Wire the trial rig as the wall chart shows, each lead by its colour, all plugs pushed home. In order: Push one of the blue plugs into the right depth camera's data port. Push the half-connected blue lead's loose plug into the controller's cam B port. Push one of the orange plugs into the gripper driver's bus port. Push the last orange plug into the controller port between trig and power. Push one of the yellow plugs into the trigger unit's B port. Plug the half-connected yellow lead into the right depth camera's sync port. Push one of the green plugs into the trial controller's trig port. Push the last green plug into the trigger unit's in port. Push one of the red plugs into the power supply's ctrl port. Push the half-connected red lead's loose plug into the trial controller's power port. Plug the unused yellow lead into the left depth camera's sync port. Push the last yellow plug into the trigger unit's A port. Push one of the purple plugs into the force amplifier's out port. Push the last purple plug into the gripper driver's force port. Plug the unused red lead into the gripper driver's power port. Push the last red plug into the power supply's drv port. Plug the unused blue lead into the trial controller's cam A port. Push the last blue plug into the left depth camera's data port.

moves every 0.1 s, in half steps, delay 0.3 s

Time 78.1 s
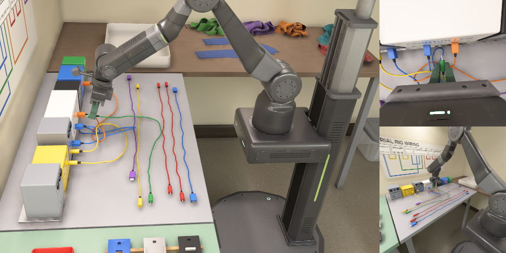C534 R427709565474596497489500599011e513594563

hold
hold
hold
R503500503
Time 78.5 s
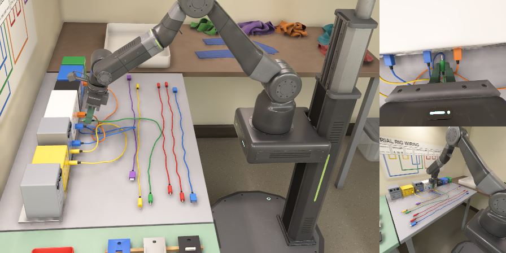C534 R425711564473596497489500599011e512595563

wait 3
R500498500
R494498500
R492498500
R490498499
R490498499
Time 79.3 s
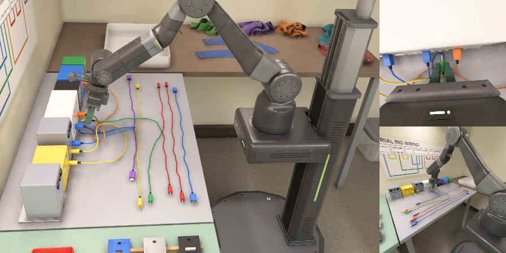C534 R425711565473596497489500599011e511595563

R490498499
R490498499
R490498499
R489498500500500500500
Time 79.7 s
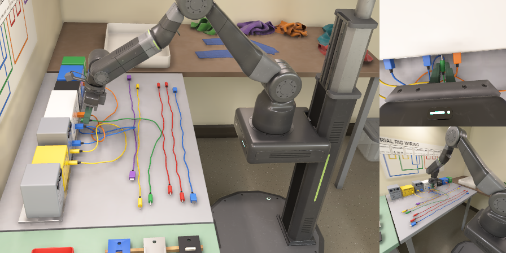C534 R422711565473596497489500599011e510597563

R487498499
R484498499
R484498499
R482498499
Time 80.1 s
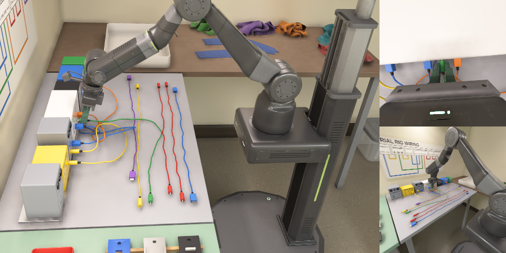C534 R420711564474597497489500599011e509598563

R480498498
R492498500
R497498500
R499498501
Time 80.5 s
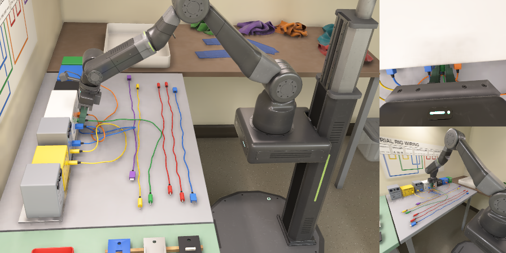C534 R419711564475597497489500599011e508600563

R500498500
hold
hold
R503498500500500500500
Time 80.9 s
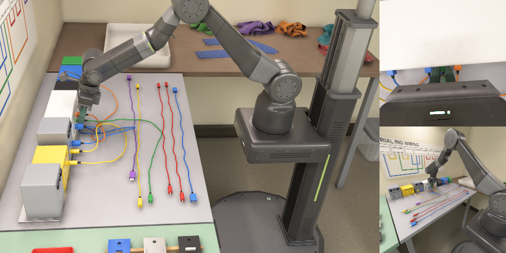C534 R419711564474597497489500599011e508599563

hold
hold
hold
R501498501500500500511
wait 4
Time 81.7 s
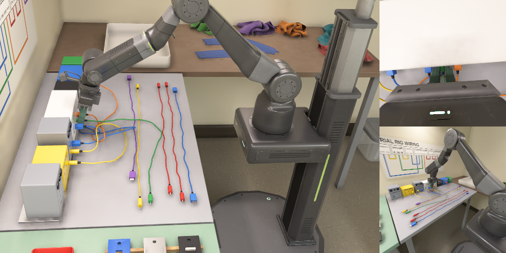C534 R419711564474597497489500599015e508599563

hold
R500484500499500501500
R504468496499498501503
R529454481500492503500
R559452460500484500500
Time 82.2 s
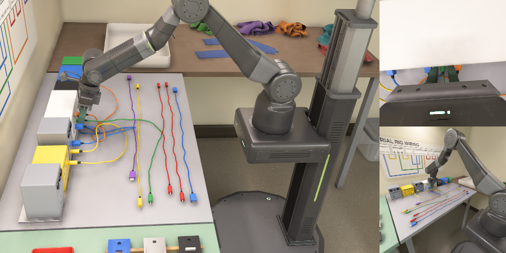C534 R418710564474597497489500599022e509598563

R578462433500470500500
R585480415500456500500
R584492403501448499500
R581494401501442499500
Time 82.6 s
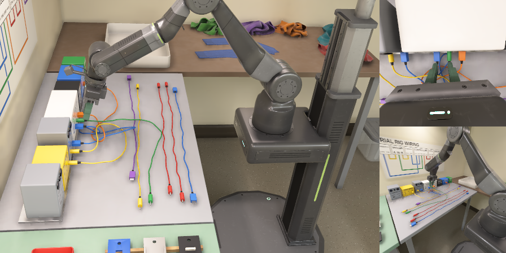C534 R429701556474596493476500597025e518589561

R578498401499440499500
R576498404499440499500
R571498405499440499500
R571500405499440499500
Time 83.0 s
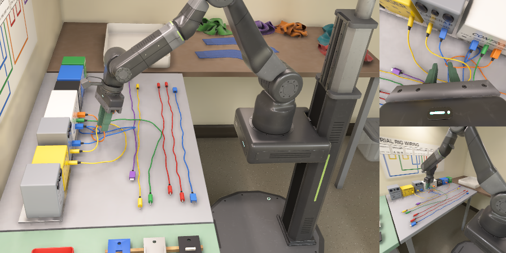C534 R446700535479596484439500579025e528583554

R571504405501440499500
R571504403500440500500
R573508401499440499500
R573512401499442499500
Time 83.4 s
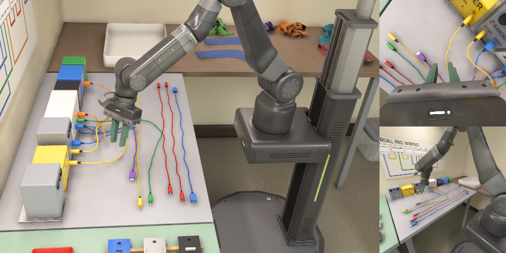C534 R461701514488597477411500545025e534581546

R573516401500448500500
R571522405500456500500
R561530423499470499500
R546532442499482499500
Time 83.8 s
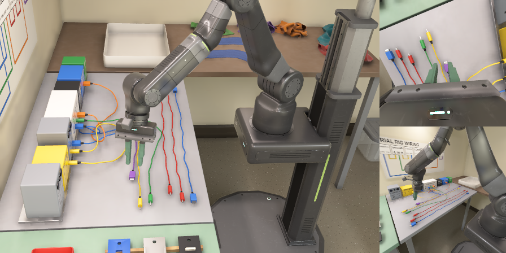C534 R477703493499597474400500504025e539582537

R526520469
R510504490
hold
hold
